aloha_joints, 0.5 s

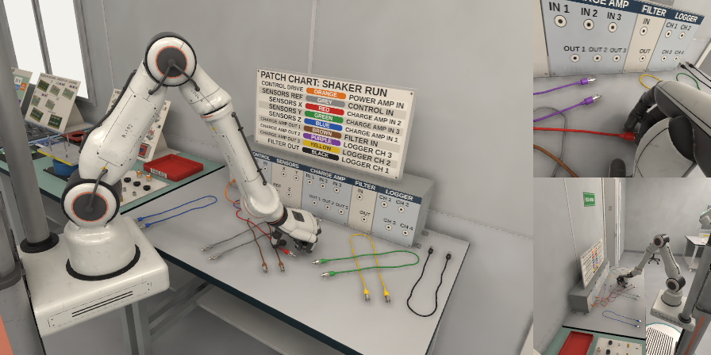R joints 20 26 130 -37 -27 62, 604 -80 1, 16 32 -93, 94 -35 4, 28, tips 22 32 155, 23 102 156, 9 62 105, -14 57 94, -30 55 84. Torso joints 501. Base. Camera -87 -875 705, 54 74 -41, 82 -58 3
[0.347, 0.460, 2.264, -0.648, -0.478, 1.085, 0.21, 0.022, 0.032, 0.155, 0.023, 0.102, 0.156, 0.009, 0.062, 0.105, -0.014, 0.057, 0.094, -0.030, 0.055, 0.084, 0.501, 0.000, 0.000, 0.000]

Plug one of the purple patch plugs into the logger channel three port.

[0.349, 0.461, 2.268, -0.654, -0.480, 1.088, 0.23, 0.022, 0.030, 0.155, 0.023, 0.102, 0.157, 0.009, 0.062, 0.105, -0.014, 0.057, 0.094, -0.030, 0.055, 0.085, 0.501, 0.000, 0.000, 0.000]
